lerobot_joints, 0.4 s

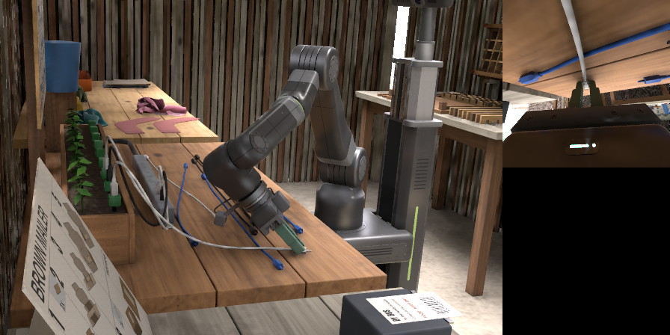R joints -47 52 52 39 95 62, 390 479 818, -64 22 -73, -33 -95 0, 12. Torso joints 277. Base. Camera 843 1543 1275, -30 -92 -25, -95 30 5
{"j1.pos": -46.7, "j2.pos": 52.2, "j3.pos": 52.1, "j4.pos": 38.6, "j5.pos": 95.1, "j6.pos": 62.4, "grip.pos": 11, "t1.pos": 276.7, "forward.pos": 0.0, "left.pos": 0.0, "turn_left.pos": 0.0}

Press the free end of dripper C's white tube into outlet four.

{"j1.pos": -46.8, "j2.pos": 49.9, "j3.pos": 52.6, "j4.pos": 37.1, "j5.pos": 96.3, "j6.pos": 62.6, "grip.pos": 0, "t1.pos": 276.8, "forward.pos": -0.1, "left.pos": 0.0, "turn_left.pos": 0.0}
